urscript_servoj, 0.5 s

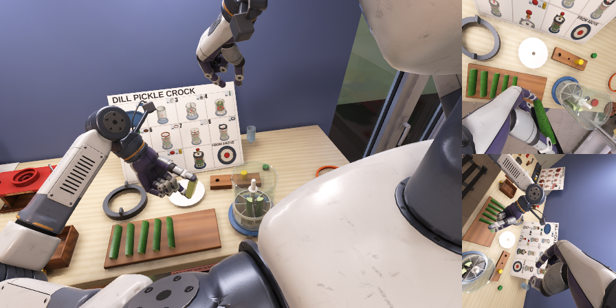R joints 127 18 -88 101 96 -84 24, 465 18 410, 20 -38 -90, 61 77 -19, 9, tips 15 30 124, 16 64 126, 6 44 74, -10 40 66, -22 40 59. L joints 54 48 -45 105 102 -101 90, 428 145 184, -65 -66 -38, -41 -11 90, 67, tips 15 10 124, 16 -101 125, 6 -45 62, -10 -43 56, -22 -42 51. Torso joints 749. Base. Camera 2 203 621, 72 -29 -63, -39 -92 -2
servoj([2.2123, 0.3103, -1.5342, 1.7572, 1.6757, -1.4580, 0.4171]) # right
rq_move(230) # right
set_thumb([0.015, 0.030, 0.124]) # right
set_index([0.016, 0.064, 0.126]) # right
set_middle([0.006, 0.044, 0.074]) # right
set_ring([-0.010, 0.040, 0.066]) # right
set_little([-0.022, 0.040, 0.059]) # right
servoj([0.9415, 0.8337, -0.7773, 1.8271, 1.7828, -1.7650, 1.5768]) # left
rq_move(76) # left
set_thumb([0.015, 0.010, 0.124]) # left
set_index([0.016, -0.101, 0.125]) # left
set_middle([0.006, -0.045, 0.062]) # left
set_ring([-0.010, -0.043, 0.056]) # left
set_little([-0.022, -0.042, 0.051]) # left
set_torso([0.749])
set_base([0.000, 0.000, 0.0000])

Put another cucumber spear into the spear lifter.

servoj([1.9139, 0.2714, -1.3781, 1.8008, 1.7736, -1.2170, -0.4515]) # right
rq_move(231) # right
set_index([0.016, 0.064, 0.125]) # right
servoj([0.8942, 0.8415, -0.7131, 1.7465, 2.1038, -1.7333, 1.9003]) # left
rq_move(117) # left
set_thumb([0.015, -0.005, 0.127]) # left
set_index([0.016, -0.086, 0.127]) # left
set_ring([-0.011, -0.042, 0.056]) # left
set_base([0.000, 0.000, 0.0001])
